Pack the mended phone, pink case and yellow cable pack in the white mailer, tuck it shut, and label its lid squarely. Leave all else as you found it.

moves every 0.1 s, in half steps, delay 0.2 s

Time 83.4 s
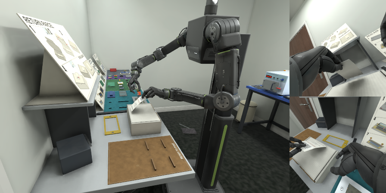C520 R490581492547574452414527457018t513518604i513560606m505537563r492534555l482533550e536528581 L503579457417553485547582532000t512465605i520458605m505454605r492464547l482465543e600564415

R504508474 L516528502e519502523
R506512464 L524536503
R507516459 L528540504
R506518456 L528540504e519500517
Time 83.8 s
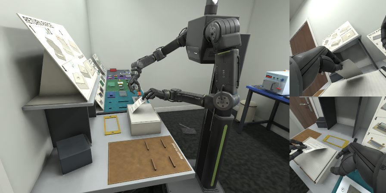C520 R490582490547574452414527457018t513518604i513560606m505537563r492534555l482533550e535529579 L504582457417553486545581536000t512465605i520458605m505454605r492464547l482465543e603564417

R506518456 L524538503e520500521
R505516458 L520534503e518500521
R505516458 L516530502
R506516454e485510466 L512524501
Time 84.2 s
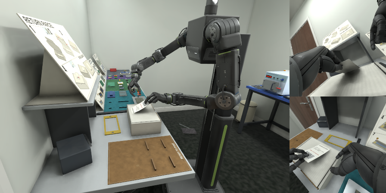C520 R491585483548573452414527457018t513518604i513560606m505537563r492534555l482533550e533532574 L508589458416553486545581537000t512465605i520458605m505454605r492464547l482465543e606564420

R509518441 L508518500
R513520427
R515524415
R518526414
